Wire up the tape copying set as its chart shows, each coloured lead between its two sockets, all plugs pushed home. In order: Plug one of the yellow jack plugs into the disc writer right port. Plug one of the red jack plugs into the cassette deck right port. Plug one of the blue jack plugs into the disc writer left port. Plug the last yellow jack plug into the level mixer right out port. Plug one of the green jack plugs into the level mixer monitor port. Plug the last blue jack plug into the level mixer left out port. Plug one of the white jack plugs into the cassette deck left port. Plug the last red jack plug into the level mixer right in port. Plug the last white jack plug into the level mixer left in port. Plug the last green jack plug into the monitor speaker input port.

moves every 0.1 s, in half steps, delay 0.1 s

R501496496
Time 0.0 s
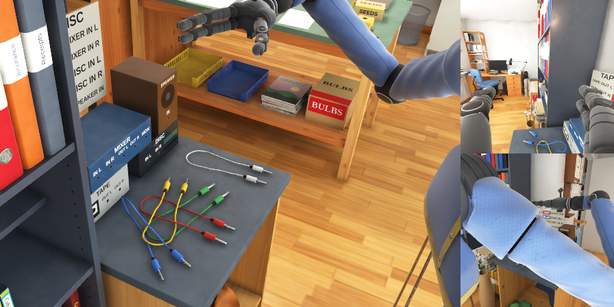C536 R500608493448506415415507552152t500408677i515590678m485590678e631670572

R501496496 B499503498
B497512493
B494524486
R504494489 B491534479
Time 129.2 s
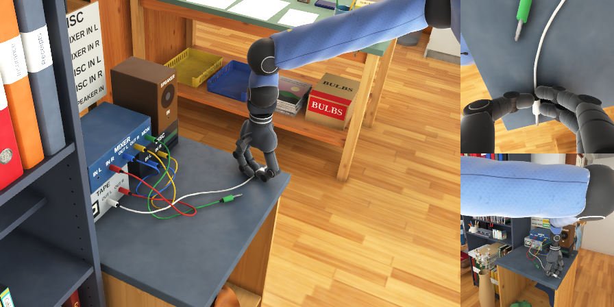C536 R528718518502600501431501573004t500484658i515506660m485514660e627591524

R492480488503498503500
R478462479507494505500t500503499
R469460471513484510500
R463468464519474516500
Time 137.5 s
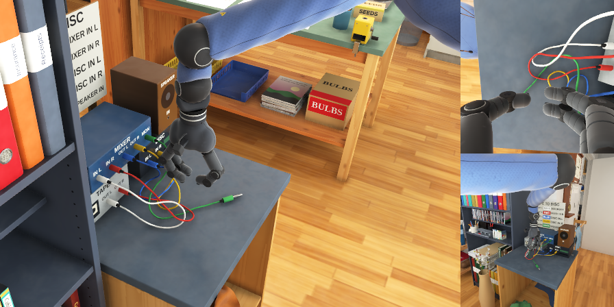C536 R488697481501600501412500548021t500478659i515521660m485521660e585574510

R559534519501558498500e546530525
R554532517503552499500e541540521
R536522508503536499500e532546517
R520512504500518500500e519540507
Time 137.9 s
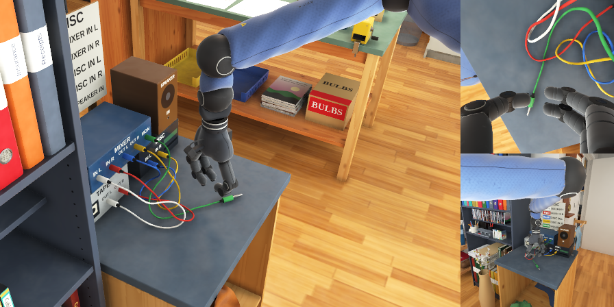C536 R501706486501600501443500582021t500478659i515521660m485521660e598584516

R510508502500512500500e514536508
R507510498500510500500e515560506
R505508498500508500500e517584505
R513514505500508500500e525600503
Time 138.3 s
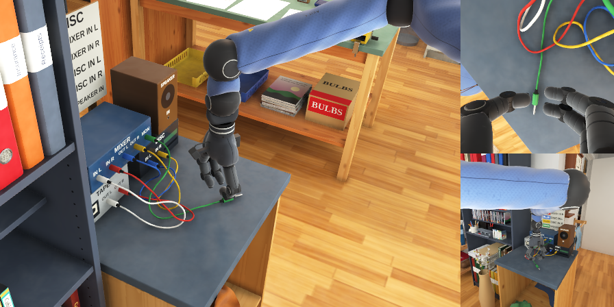C536 R503708487501600500451500587021t500478659i515521660m485521660e602596518

R513512510500508500500e523580501
R509516504e511548498
R503514497e499522497
R501504496e501512498
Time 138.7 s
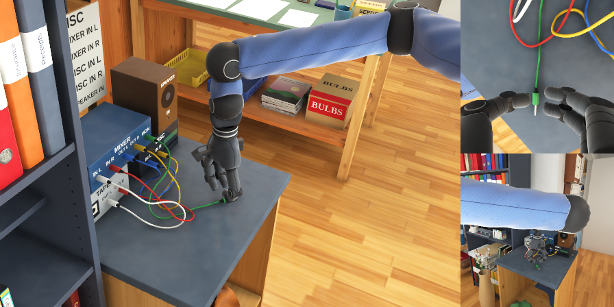C536 R505712489501600500455501589021t500478659i515521660m485521660e605608518

Re501508498
hold
hold
hold
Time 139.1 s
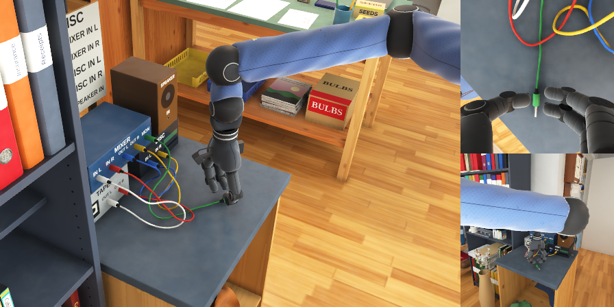C536 R505712488501600500455501589021t500478659i515521660m485521660e606608518

hold
R502508494503498499500
R504522495503494499500e494502500
R503526497e493492502
R503518499500498500500e496492500
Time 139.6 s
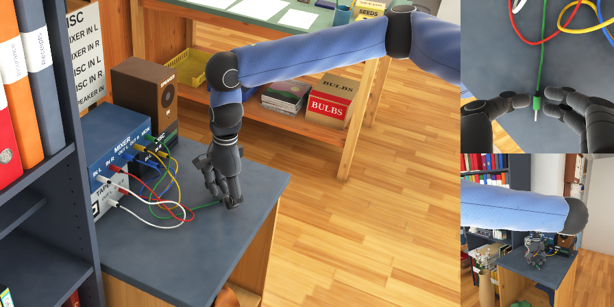C536 R506717488502600501453500588021t500478659i515521660m485521660e604608518

R501508498
hold
hold
Rt500505500i500496500m500496500
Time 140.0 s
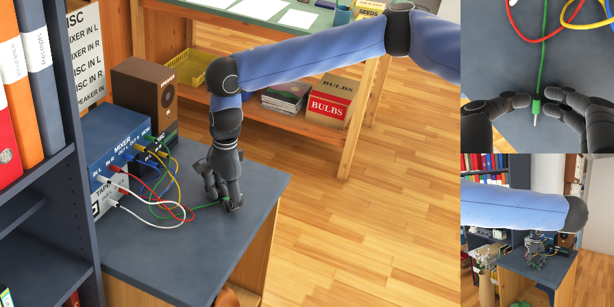C536 R506718488502600501452500588021t500478659i515521660m485521660e604607518

Rt500506500i500495500m500495500
Rm500495500
Rt500504500i500495500m500495500
Rt500503500i500495500m500495500
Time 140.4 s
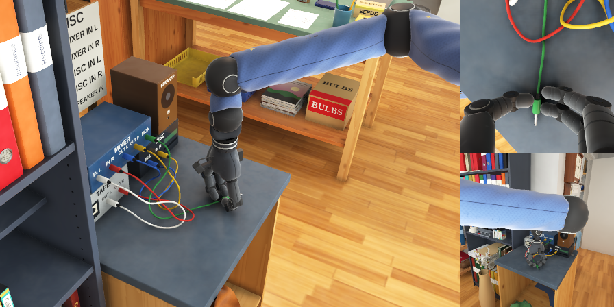C536 R506718488502600501452500588010t500484659i515516660m485516660e604607518

Rt500503500i500495500m500495500
Rt500498500i500495500m500501500
Ri500495500
Rt500498499i500495499
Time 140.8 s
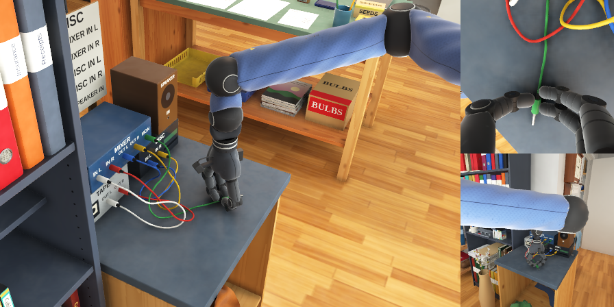C536 R506718488502600501452500588007t500483659i515510660m485515660e604607518

Ri500495500
Ri500495500
Ri500495500
Rt500504499i500498499m500497499
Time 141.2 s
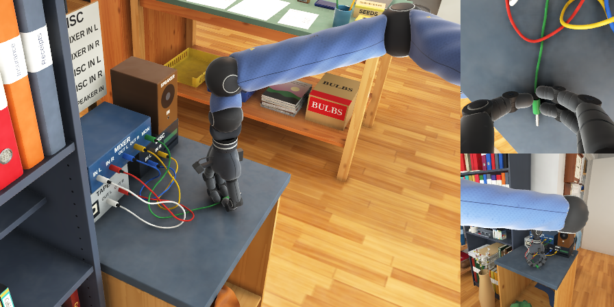C536 R506718488502600501452500588007t500482659i515506661m485515660e604607518

Rt500505498i500499498
Rt500505498i500499498m500496499
hold
hold
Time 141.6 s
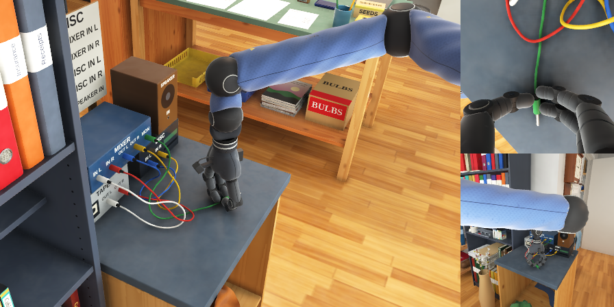C536 R506718488502600501452500588005t500483658i515507660m485515660e604607518

R500476500502498501500e501478503
R499454502503492503500e504452506
R496450511510480508500i500497498e510434508
R490460520515466512500t500504498m500497498e516446508
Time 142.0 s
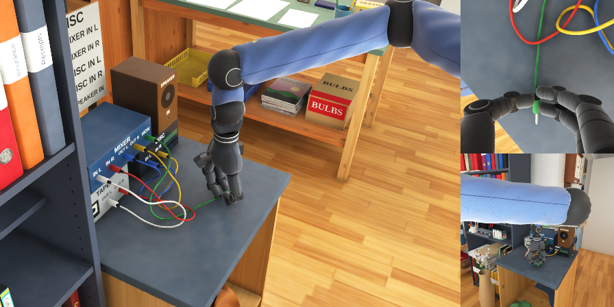C536 R505713489500600503448497585004t500484658i515507660m485514660e605602518

R488464525516456515500t500505498i500496498m500496498e524464509
R486466529515452512500
R486464531515452510500t500506498i500495498
R481462531516450508500t500506497i500495497m500495497
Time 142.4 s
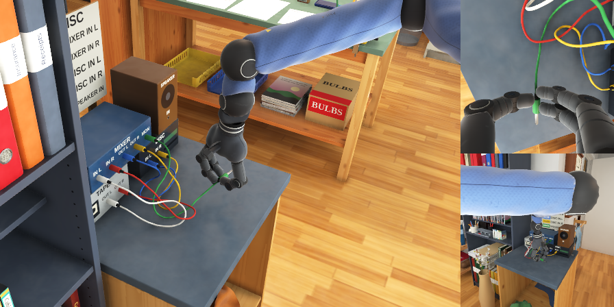C536 R501704497486598514421480558004t500484659i515507661m485514660e611591521

R482468534516448502500t500507497i500494497
R480468535515446500500t500507496i500493496m500494497e507480503
R479468537513444494500
R480470535512446492500t500508496m500493497
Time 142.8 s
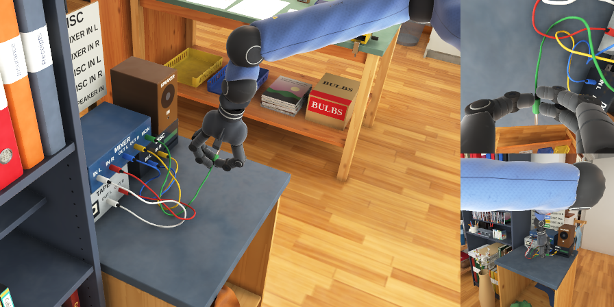C536 R497697505480596517404477518003t500484659i515507661m485514660e613586521

R482476536514446492500
R481474538514444492500t500509495i500492495m500492496
R481474538510444491500e489478496
R480478535507446488500t500510494i500491495
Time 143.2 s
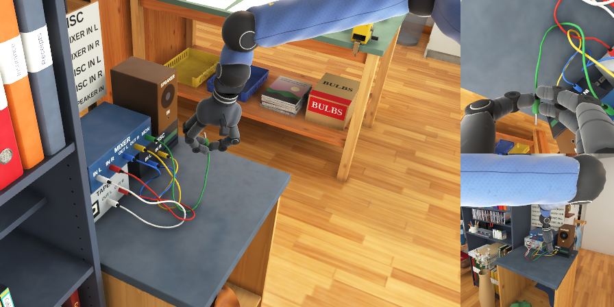C536 R492693514479596517405484475003t500485659i515507661m485513660e613582521

R480480535505446487500
R481482533502446484500t500511493i500490494m500491495
R481486531498450482500
R482488529496454483500
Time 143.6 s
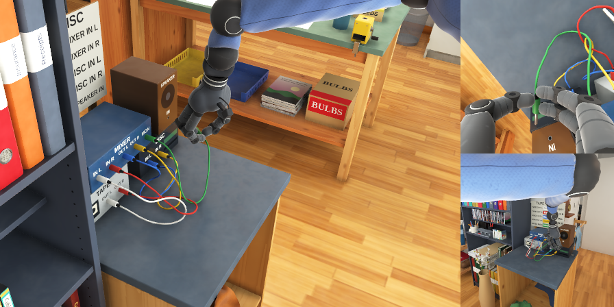C536 R487690522485598511422495438003t500485659i515507661m485513660e605578519

R485490528494460483500t500513493i500489494m500490495e439486476
R487490523492466482500
R482492519493472484500t500514492i500488493m500489494
R480498518495480490500
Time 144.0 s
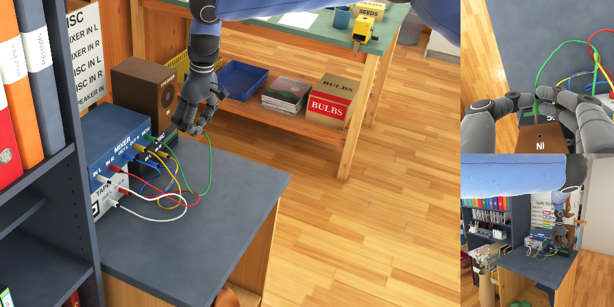C536 R484689528496600502441499419003t500485659i515507661m485514660e593575513

R480500514498490495500t500515491i500487492m500487493
R484500509501496498500
hold
Rt500516490i500486492m500486493
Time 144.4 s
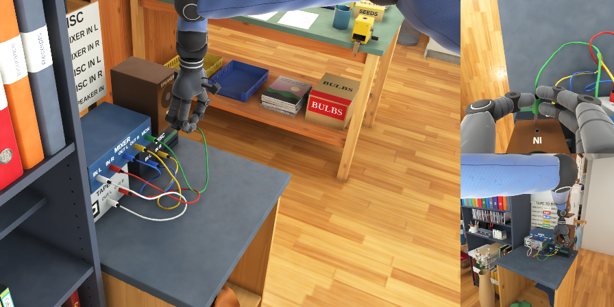C536 R481690531499600500446500416002t500485659i515507661m485513660e586575510

hold
Rt500517489i500485491m500485492
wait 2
R500496500500498500500
R497494501500494500500
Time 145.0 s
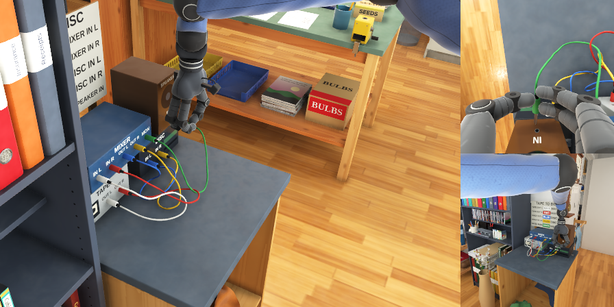C536 R480690531499600501446500416002t500485659i515507661m485513661e586575510

R496494500500492500500
R496494500501490498500
R495494502501492498500
R493494502500494500500
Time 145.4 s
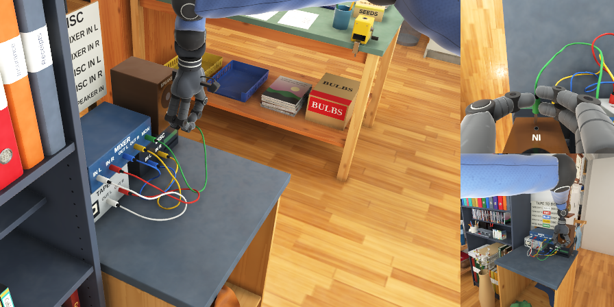C536 R479689531499600501452500412002t500485659i515507661m485513661e584575509

R492494503500494500500
R492494503
R491496501
R491496501
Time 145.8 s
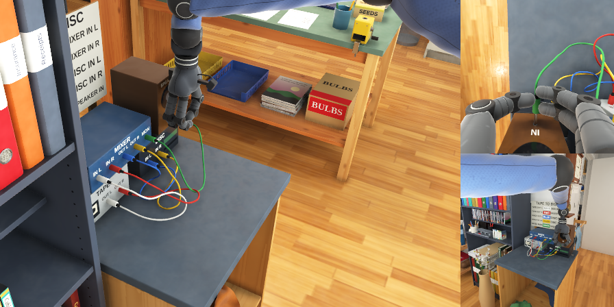C536 R477689533499600500454500411002t500485659i515507661m485513661e581575508

R491498501
R490498503
R490496503
R490496503
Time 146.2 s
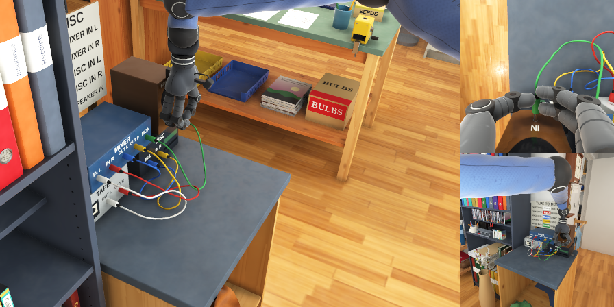C536 R476689534500600500454500411002t500485660i515507661m485513661e579575506

R490496505
R490496505503500503500
R488496504502500505500
R488496504502500505500
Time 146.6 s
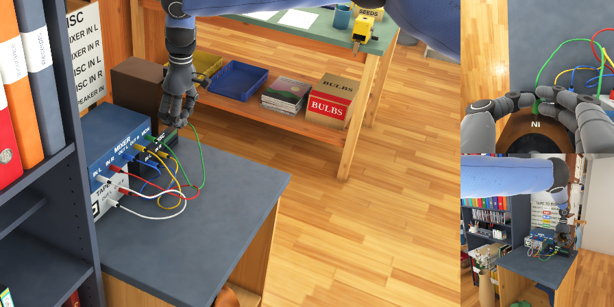C536 R474689535499600501454500411002t500485660i515507661m485513661e578576506

R483496506504500506500
R483496504504502506500
R486494503502502505500
R490494503500500504500
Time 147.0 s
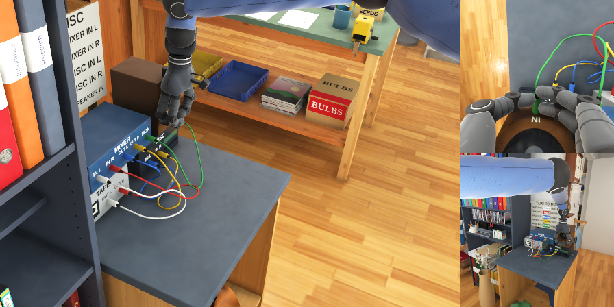C536 R471689536495600503454501411002t500485660i515507661m485513661e579576506

hold
hold
R496496499m500486492
R501496496t500510493i500494494m500493494
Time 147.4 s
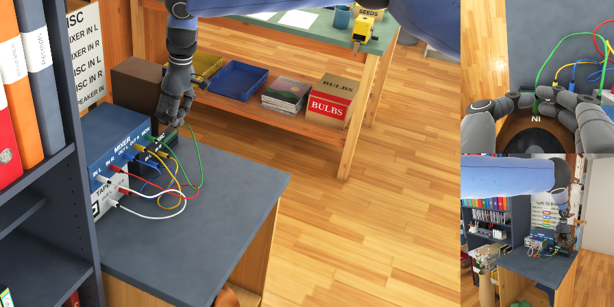C536 R471689536494600503454500411002t500485660i515507661m485513661e579577507

R503496497t500500497i500506498m500502498
R504494495t500495499i500512499m500506499
R518478488504500506500t500494500i500512500m500506500
R534462479508500512500t500496501i500507501m500503501
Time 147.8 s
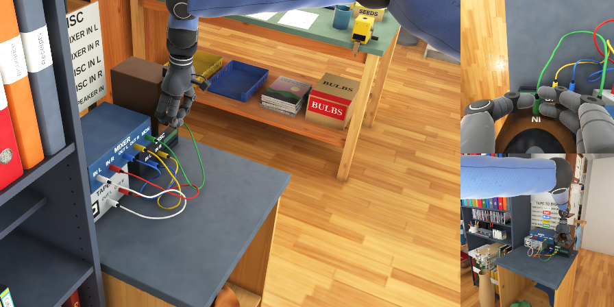C536 R472689535493600503454500411010t500482658i515514660m485516660e585575509

R556450472511500515500t500496500i500505500m500503500
R568446464515498517500t500497500i500503500m500503500
R574448460518498515500t500496500i500504500m500504500e610482537
R572452459516498515500e603480527
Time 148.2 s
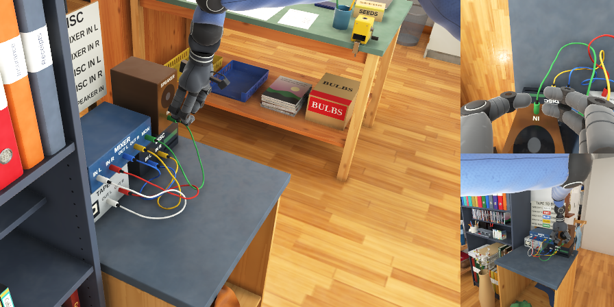C536 R484678529481597515454504411021t500478658i515521660m485520660e610570519

R567454462516498515500t500496500i500504500m500505500
R566456464514498514500m500503500
R557460469513498511500t500495500i500505500m500505500
R547468473512498509500t500497500i500503500m500503500
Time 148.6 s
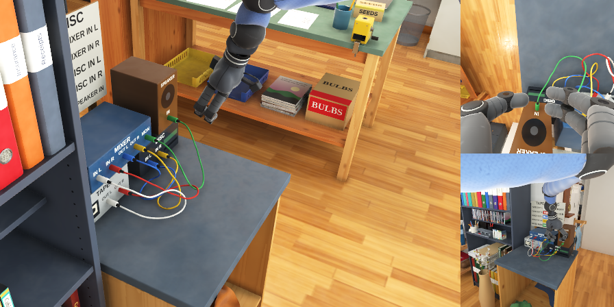C536 R499668522470592526454510412029t500474658i515525660m485525660e630568523

R531476480509500506500t500495500i500505500m500505500
R520482486505500504500
R512490492
hold
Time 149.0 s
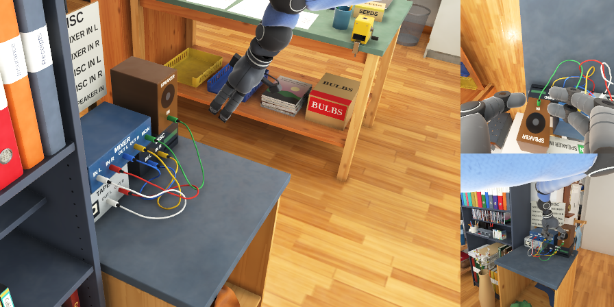C536 R506664519465588531454513412039t500469658i515530660m485530660e637568524

hold
hold
hold
hold
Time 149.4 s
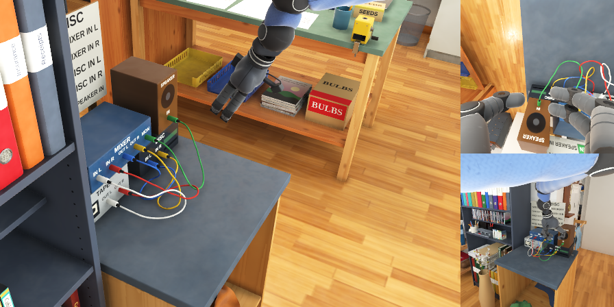C536 R506664519465589531454513412040t500468658i515530660m485530660e637568524

hold
hold
hold
hold
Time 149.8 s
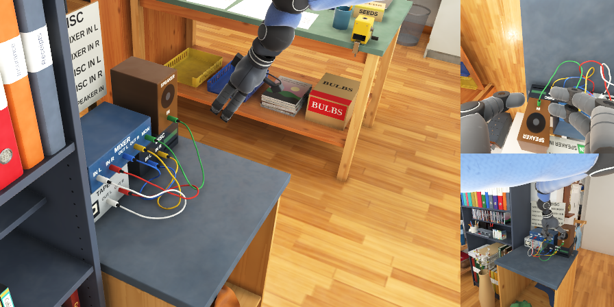C536 R506664519465589531454513412040t500468658i515530660m485530660e637568524

hold
hold
hold
hold
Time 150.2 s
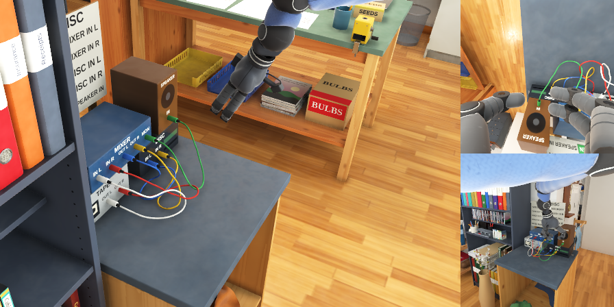C536 R506664519465589531454513412040t500468658i515530660m485530660e637568524

done
